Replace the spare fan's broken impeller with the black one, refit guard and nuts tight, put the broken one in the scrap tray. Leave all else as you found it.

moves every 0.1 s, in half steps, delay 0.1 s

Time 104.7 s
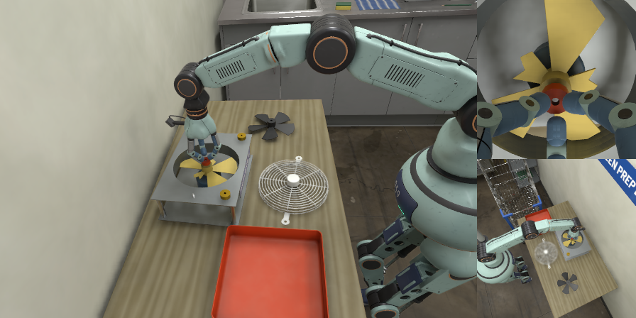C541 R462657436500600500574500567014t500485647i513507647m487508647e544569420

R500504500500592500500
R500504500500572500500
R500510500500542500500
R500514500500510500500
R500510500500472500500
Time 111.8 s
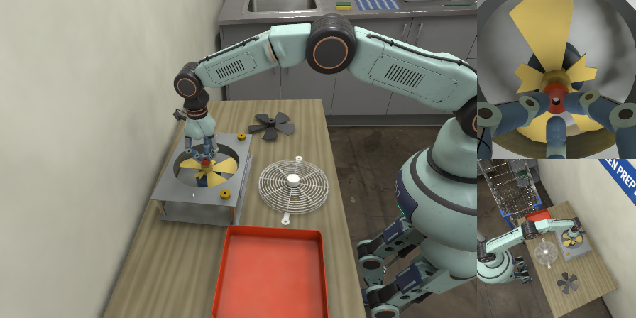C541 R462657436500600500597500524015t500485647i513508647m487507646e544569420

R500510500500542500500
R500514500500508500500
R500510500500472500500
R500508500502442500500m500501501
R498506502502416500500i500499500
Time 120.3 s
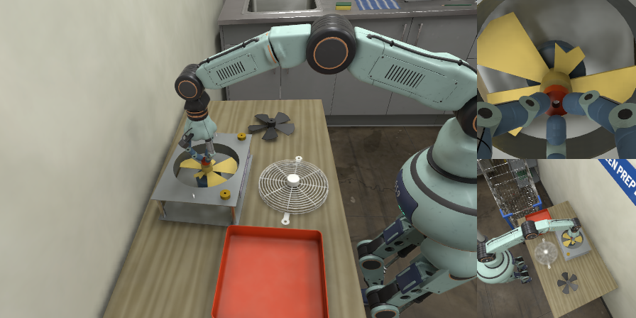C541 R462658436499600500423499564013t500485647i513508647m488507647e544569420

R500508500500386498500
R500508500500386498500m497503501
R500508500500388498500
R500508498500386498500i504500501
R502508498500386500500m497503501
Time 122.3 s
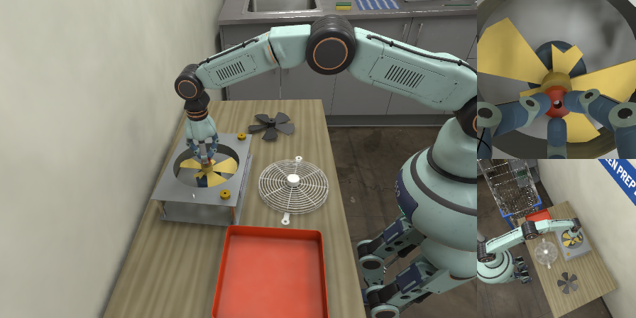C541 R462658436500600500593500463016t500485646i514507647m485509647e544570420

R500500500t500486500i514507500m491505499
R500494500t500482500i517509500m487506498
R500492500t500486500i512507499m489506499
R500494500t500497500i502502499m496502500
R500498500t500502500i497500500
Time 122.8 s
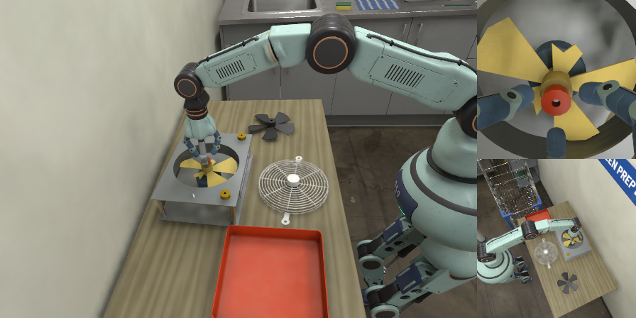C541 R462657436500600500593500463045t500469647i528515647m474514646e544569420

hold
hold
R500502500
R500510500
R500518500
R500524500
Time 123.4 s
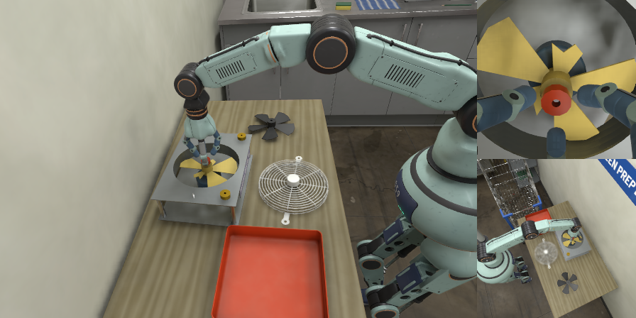C541 R462658436500600500593500463041t500471646i525514647m475514646e544570420

R500522500
R500514500
hold
hold
hold
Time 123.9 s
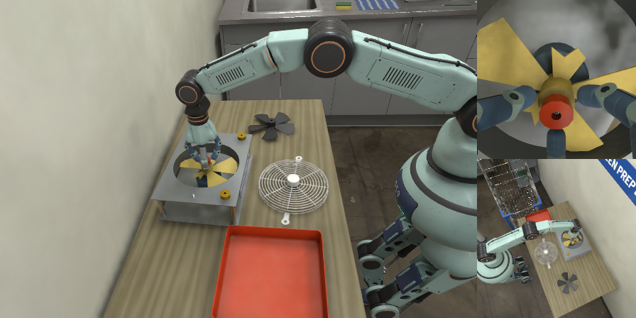C541 R462662436500600500593500463041t500471646i525514647m475514646e543572420

Rt500512500i489494499m510495500
hold
Rt500503500i497499499m502499500
Rt500503498i494497497m504497498
Rt500505497i492495496m507496496
hold
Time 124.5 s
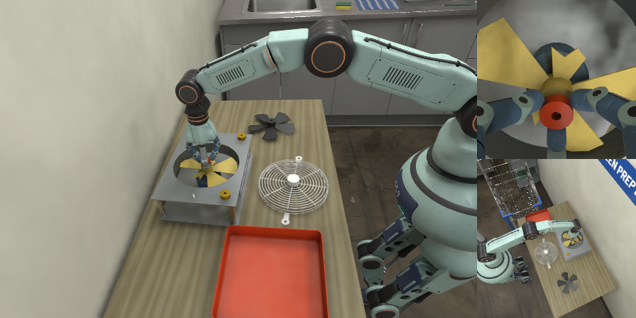C541 R462662436500600500593500463027t500479647i518511646m481511646e543572420

R500498500t500505498i492495497m507496497
R500496500
R500494500t500506498
R500492500
hold
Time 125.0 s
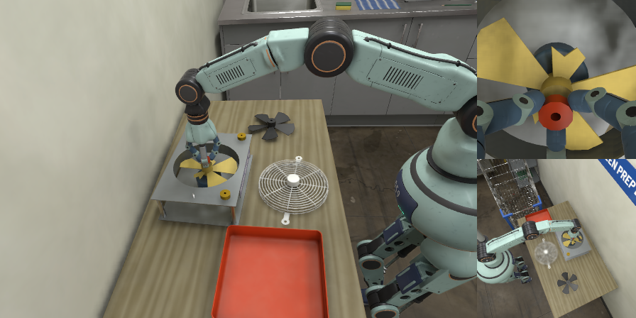C541 R462661436500600500593500463024t500480646i517510646m482510646e544571420

hold
hold
R502488500
R504478496
R513480489
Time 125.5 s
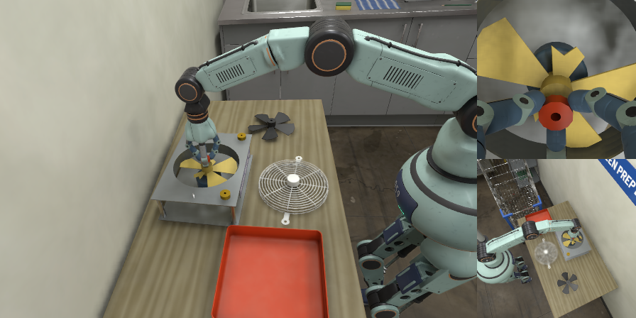C541 R462660436500600500593500463024t500480646i517510646m482510646e544570420

R525488477
R540494462
R553498451
R559500447
R559500447i491495496m508496497
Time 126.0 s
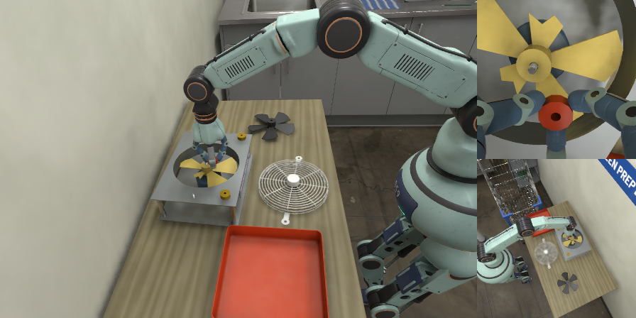C541 R472657427500600500593500463024t500480646i517510646m482510646e551554414

R557500449
R550504452t500507497i490494495m509495496
R536514468
R521524481m510495496
R508528492
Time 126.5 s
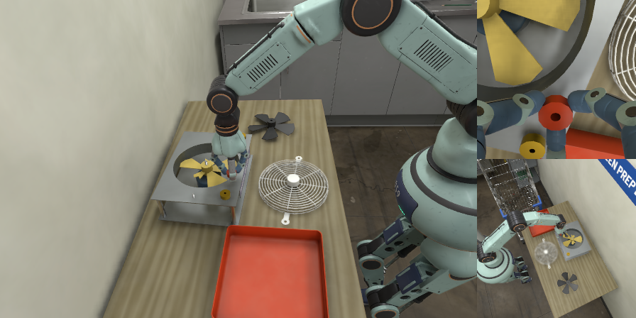C541 R484659415500600500593501463024t500480646i517510646m482510646e556546409

R502524498
R498512500
hold
R500504500
hold
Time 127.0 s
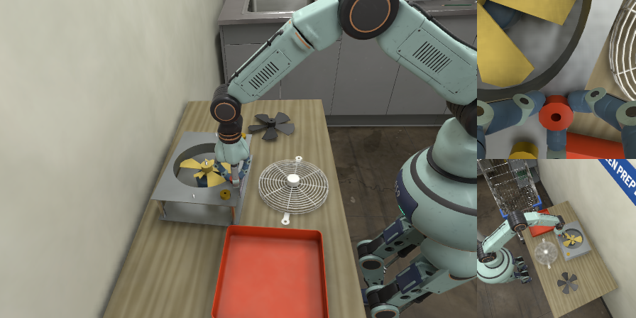C541 R485662414500600500593500463024t500480646i517510646m483510646e555547409

Rt500505498i492495497m507496497
Rt500502499i497498499m502499499
Rt500499500i501501500m499501500
Rt500497500i503502500m497502500
Rt500495500i504503500m496503500
Rt500485500i513507500m488507500
Rt500484501i515508501m486508501
Rt500486501i514508501m487507501
R500502502t500497501i510506501m490506501
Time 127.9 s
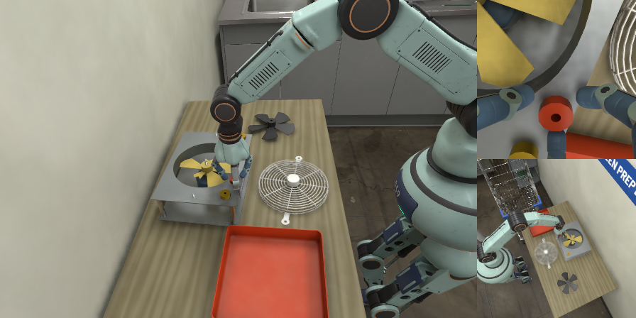C541 R485663414500600500593500463047t500466646i526515646m473516646e555547409

Rt500502500i505503501
R500502500t500504500i498499500
Ri495497500m496502501
Rm497501501
Rm498500501
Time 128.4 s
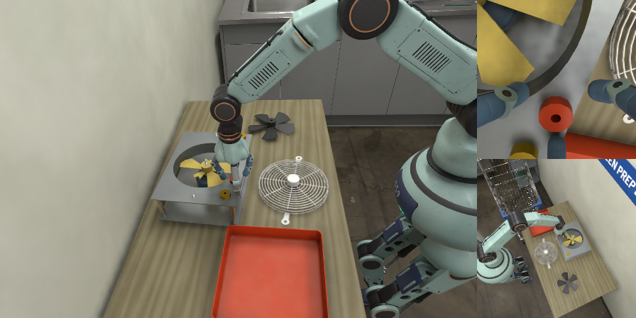C541 R485663414500600500593500463058t500465647i532518647m466520646e555547409

Rm499500501
Rm500500501
Rm501499501
Rm501499501
R500500500m502499501
R500490502m502498501
R498478502m503498501
R494468506502502500500m502499500
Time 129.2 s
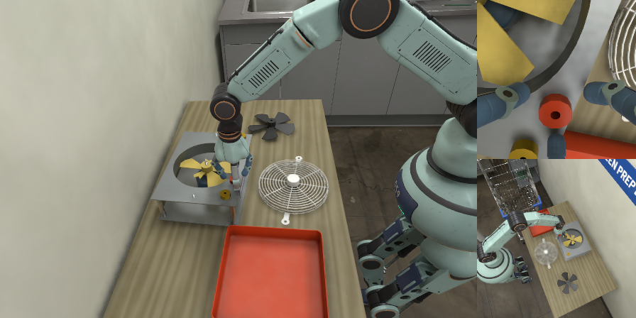C541 R485660415500600500593500463054t500465647i530517647m468518648e556546409

R489468511500506500500m501499499
R473480525500516500500m501500499
R456494540500526500500
R441500553500534500500
R433500563500538500500
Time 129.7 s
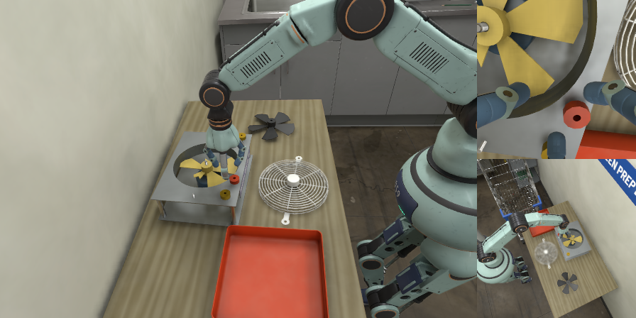C541 R476655423500600500585500447053t500466647i530517647m470517647e553552413

R433502561500536500500
R441506555500532500500
R458518540502524502500
R475530525502516502500
R488538509
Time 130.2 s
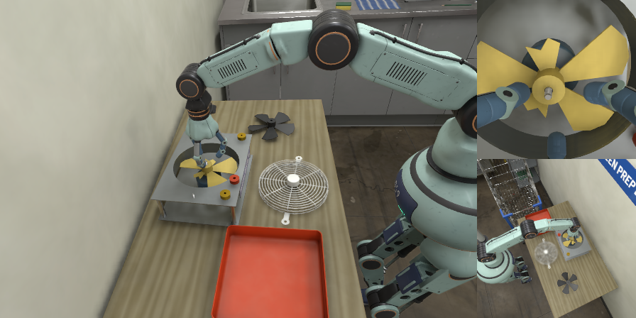C541 R463658436500600500569500427053t500465647i530517647m470517647e545567419

R496542502
R498536500
R500526500
R500514500
hold
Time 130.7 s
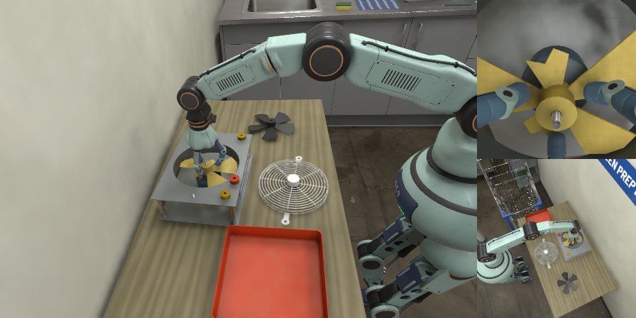C541 R462667436500600500567500426053t500466647i530517647m470517647e543574420

hold
hold
Rt500512500i490494500m511494500
hold
Rt500513500i489494500m511493500
Rt500503499i496498499m504497499
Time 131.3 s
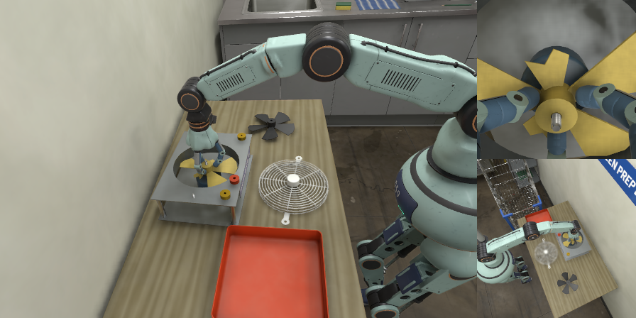C541 R462667436500600500568500426034t500476647i522513647m479513647e543574420

Rt500508497i491495496m510494495
Rt500511494i487492493m515491492
R500492500m514492493
R500480500i488493494
R502466500
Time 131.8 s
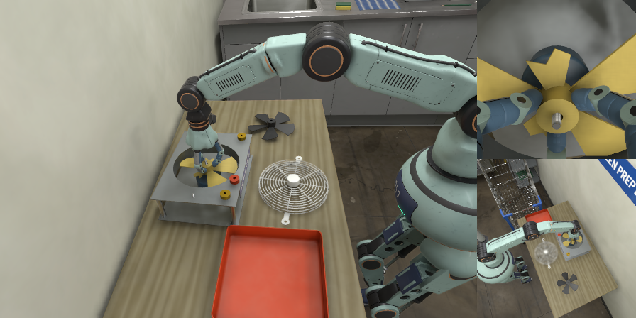C541 R462666436500600500568500426029t500478646i520511646m481511646e543574420

R502454500
R500448500t500511496i487493494m514492493
R500446498t500513495i485492493m516491492
R504450492t500514494i483490491m518490490
R511462483t500515493i482490490m519489489
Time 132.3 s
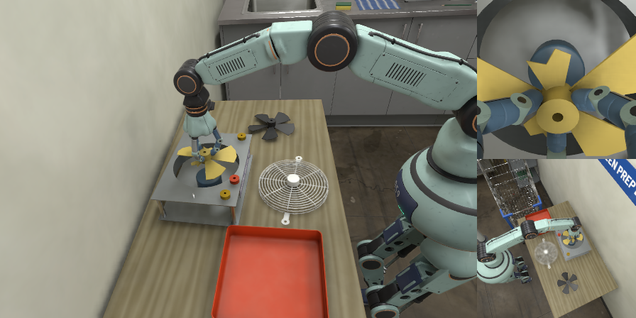C541 R462652436500600500567501426028t500478646i520511646m481511646e545566419

R522476463
R533490440
R542498422
R549500410
R553500407
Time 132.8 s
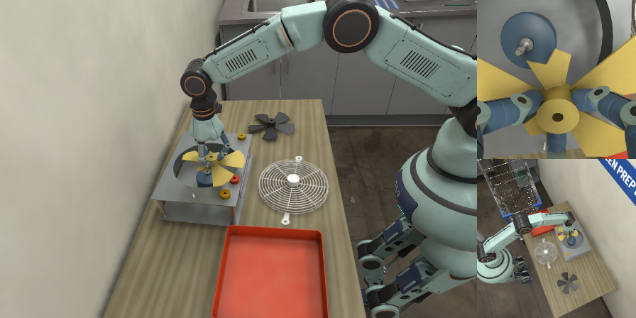C541 R470649421499600501567501426028t500479646i520511646m481511646e550555413

R555500405
R553498405498500498500
R553498405
R551500406
R553500407t500513494i485490492m517491491
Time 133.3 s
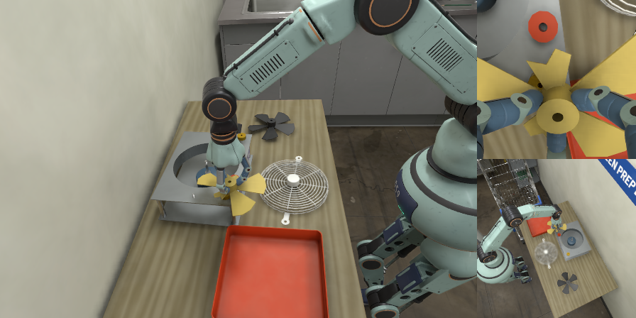C541 R486649392500600500567500426028t500479646i519511646m481511646e560541399

R553500405t500511495i487492493m515492492
R553500405t500509496i488493494m513493494
R551500404t500511495i486492493m514492493
R551500406i487492494m513492494
R551502410t500510496i488493494m512493494
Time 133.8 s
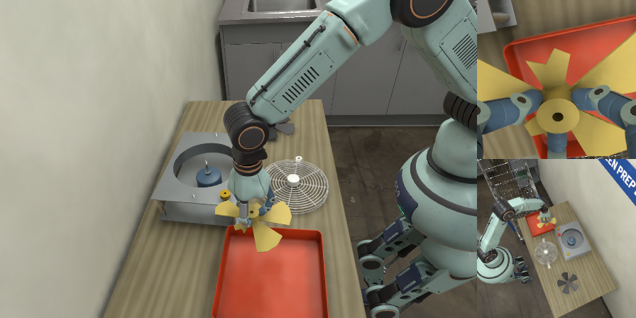C541 R498649368500600500567500426028t500478646i520511646m481511646e566536390

R546502416t500511495i486492493m514492493
R535512432
R524530453t500510496i488493494m512493494
R515540475
R506534490
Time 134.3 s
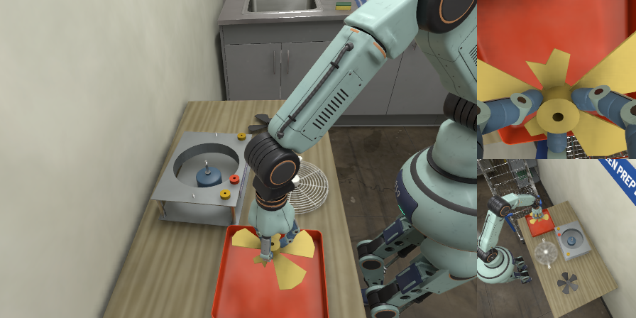C541 R508654350500600500568500426028t500478646i520511646m481511646e569536380

R500522498
R500510500
hold
hold
hold
R498512500
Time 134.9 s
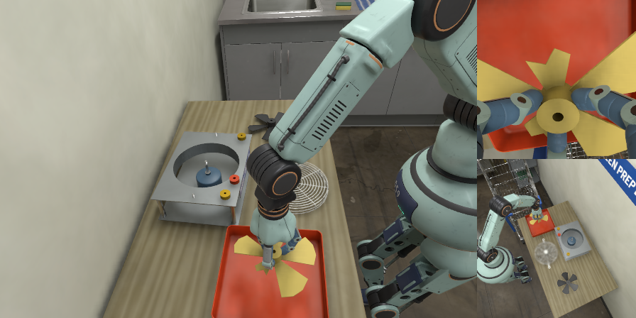C541 R508658349500600500568500426029t500478646i520511646m481511646e568538379

R498530500
R498552500
R500570500
R500574500
R500568500t500511495i485492493m514491493
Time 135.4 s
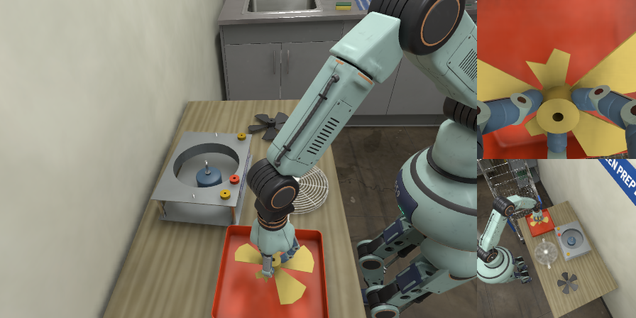C541 R508671349501600500567500426029t500478646i520511646m481511646e561546376

R500552500t500513494i483491491m516490491
R500534500t500515493i481490490m518489490
R500524500t500512495i485492493m515491492
R500520500t500509496i488493494m512493494
hold
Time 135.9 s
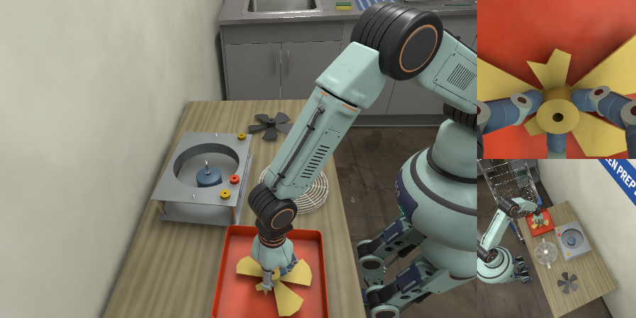C541 R508682349500600500567500426028t500478646i520511646m481511646e557552374

R500504500
Rt500511496i486492494m515492493
Ri487493494m514492493
Rt500509497i489494496m511494495
Rt500503499i496498499m504498499
Rt500499500i501500500m499500500
Rt500497500i503501500m497501500
Rt500495500i504502500m496502500
Rt500488500i510506500m490506500
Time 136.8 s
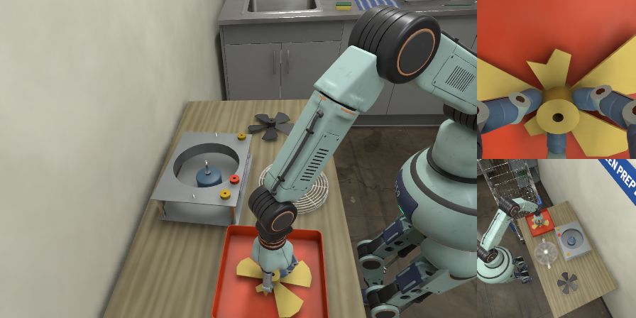C541 R508683349500600500567500426032t500476646i522512646m479512646e557553374

Rt500490500i507505500
Rt500494500m491506500
Ri501501501m493504501
R500500500i501500501
hold
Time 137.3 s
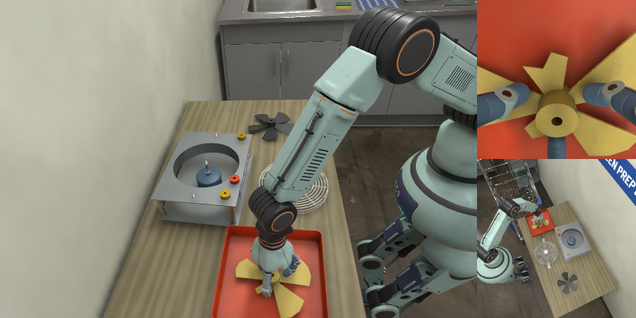C541 R508683349500600500568500426054t500465646i529517646m469518646e557553374

R500500500
hold
R500500500m500500501
R500498500
R500488500500504500500m501499500
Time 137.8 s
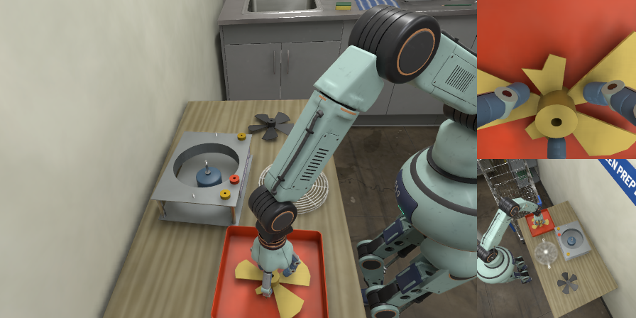C541 R508683349500600500568500426056t500465646i530517647m467519647e557552374

R500474500500506500500m502499500
R502450500502510500500m502498500
R502428502502516500500m502499500
R500414506500520500500
R499412512500522500500
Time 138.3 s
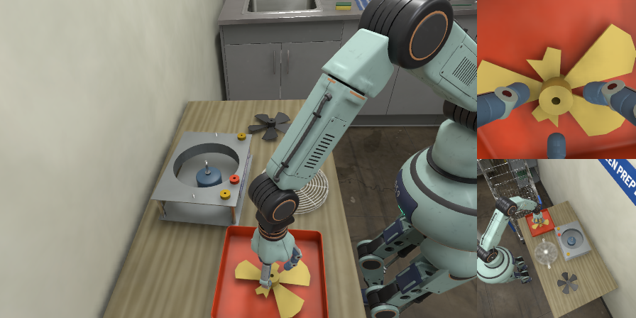C541 R508670350500600500560500420054t500465646i530517647m469518647e564543377

R503418528500524500500
R504426546500524500500
R503440568500524498500
R504458586500524498500
R505478598500524500500
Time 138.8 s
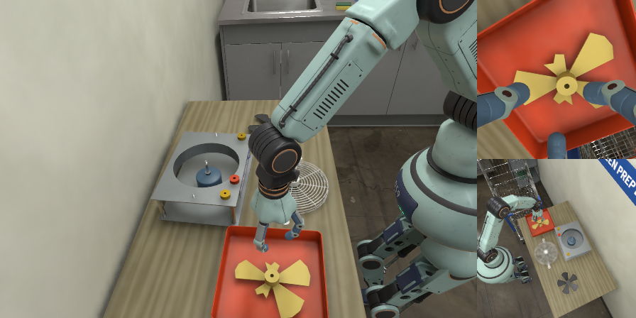C541 R509651360500600500542500409054t500465646i530517647m469518647e571533385

R507492604500522500500
R507498608502520500500
R504500610502518498500
R505500608500518498500
R505500608500520500500
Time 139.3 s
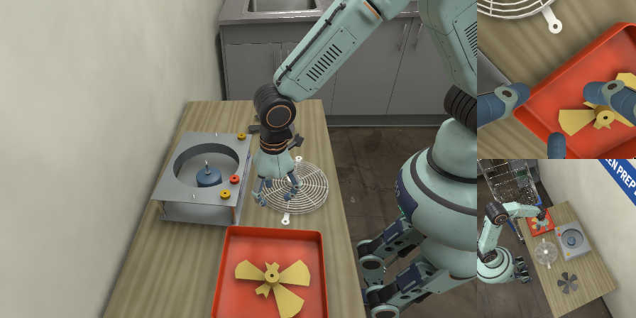C541 R511648388500600500523500403054t500465646i530517647m469518647e576527398

R507500606502520500500
R507500608502520500500
R507500608502518500500
R505500606502518500500
R505500606502518500500
